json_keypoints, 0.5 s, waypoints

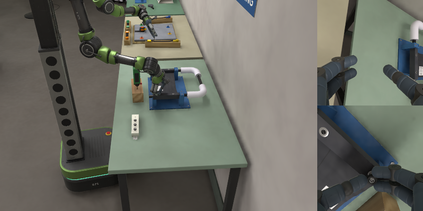R 485 -331 93, 1 1 -100, -76 -64 -2, 7, tips 0 -12 129, 12 11 130, -12 12 130. L 610 325 209, 38 -49 -79, -15 -87 47, 41, tips 0 30 145, 12 -29 146, -12 -29 146. Base. Camera 151 -1790 1049, 18 80 -57, 97 -23 -1
{"right": {"points": [483.6, -331.7, 213.0, 495.5, -321.9, 93.3, 475.1, -339.1, 92.8], "thumb": [0.0, -12.4, 128.7], "index": [11.5, 10.9, 130.1], "middle": [-11.5, 11.8, 130.4]}, "left": {"points": [564.1, 383.3, 303.4, 605.2, 298.0, 223.5, 614.1, 351.4, 194.7], "thumb": [0.0, 29.7, 145.0], "index": [11.5, -28.8, 146.4], "middle": [-11.5, -28.7, 146.4]}, "base": [0.0, 0.0, 0.000]}

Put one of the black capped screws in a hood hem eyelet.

{"right": {"points": [483.5, -331.4, 208.5, 494.6, -322.4, 88.7, 476.0, -338.1, 88.3], "thumb": [0.0, -11.0, 128.0], "index": [11.5, 10.2, 129.8], "middle": [-11.5, 11.1, 129.8]}, "left": {"points": [563.9, 383.3, 303.5, 605.0, 297.9, 223.7, 614.0, 351.6, 194.7], "thumb": [0.0, 29.8, 144.9], "index": [11.5, -28.9, 146.3], "middle": [-11.5, -28.8, 146.3]}, "base": [0.0, 0.1, 0.000]}
